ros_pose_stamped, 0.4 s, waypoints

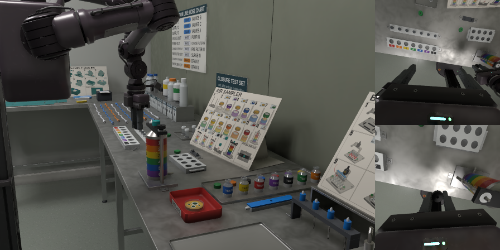R 373 32 166, 0 0 -100, 23 -97 0, 27. L 435 272 366, 0 0 -100, 0 -100 0, 110. Base. Camera 22 -1150 454, 42 88 -23, 90 -43 1
right_pose: {position: {x: 0.3731, y: 0.0316, z: 0.1657}, orientation: {x: -0.993, y: -0.115, z: -0.002, w: 0.002}}
right_gripper: {position: 0.0266}
left_pose: {position: {x: 0.4348, y: 0.2716, z: 0.3656}, orientation: {x: 1.000, y: 0.000, z: -0.001, w: 0.001}}
left_gripper: {position: 0.1100}
base: {forward: 0.0000, left: 0.0000, turn_left: 0.000}

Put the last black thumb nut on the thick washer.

right_pose: {position: {x: 0.3886, y: -0.0178, z: 0.2252}, orientation: {x: -0.972, y: -0.235, z: 0.001, w: -0.001}}
right_gripper: {position: 0.0000}
left_pose: {position: {x: 0.4347, y: 0.2715, z: 0.3657}, orientation: {x: 1.000, y: 0.000, z: -0.001, w: 0.001}}
base: {forward: -0.0002, left: 0.0001, turn_left: 0.000}
